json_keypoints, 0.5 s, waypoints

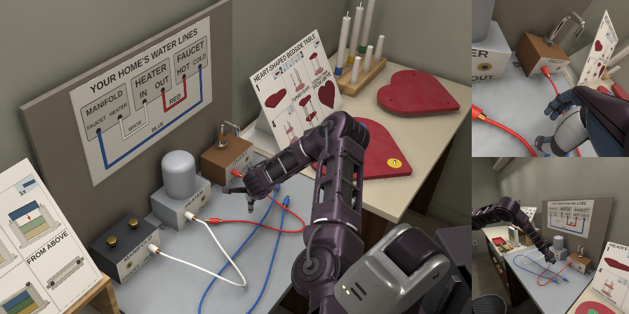R 109 -634 66, 5 -1 -100, -26 -97 0, 33, tips 12 16 104, 20 62 106, 5 62 105, -8 34 55, -18 33 50. Base. Camera 300 303 1056, -12 -75 -65, -99 15 0
{"arm": {"points": [102.5, -632.4, 186.1, 115.5, -608.6, 66.3, 101.9, -659.5, 66.3], "thumb": [12.4, 16.4, 104.1], "index": [19.5, 61.7, 105.5], "middle": [5.5, 61.8, 105.1], "ring": [-8.0, 33.7, 55.1], "little": [-18.2, 32.9, 49.7]}, "base": [0.0, 0.0, 0.000]}

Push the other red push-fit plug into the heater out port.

{"arm": {"points": [140.0, -625.5, 184.5, 171.7, -603.1, 67.9, 164.3, -655.1, 67.8], "thumb": [12.4, 16.5, 104.1], "index": [20.2, 62.6, 105.7], "middle": [5.5, 61.6, 105.0], "ring": [-8.1, 34.3, 54.4], "little": [-18.1, 32.3, 49.7]}, "base": [0.1, 0.0, 0.000]}
